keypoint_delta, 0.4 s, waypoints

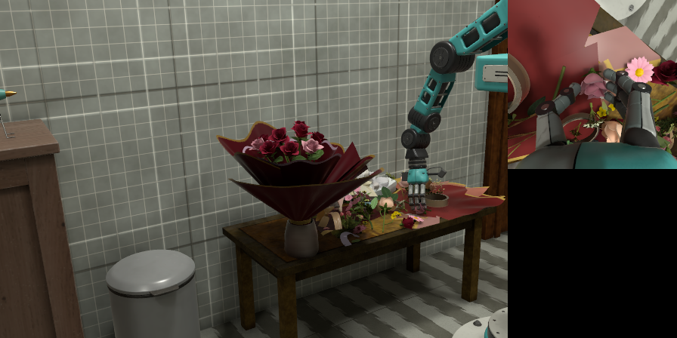R 534 573 1572, 0 96 -29, -51 -25 -82, 35, tips 0 -24 121, 19 21 123, 0 25 123, -19 23 123. Camera 604, -1 25 97, 100 6 0

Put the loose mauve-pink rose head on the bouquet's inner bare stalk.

R499492502490496485508504513t500508499i500497500m500492499r500495499
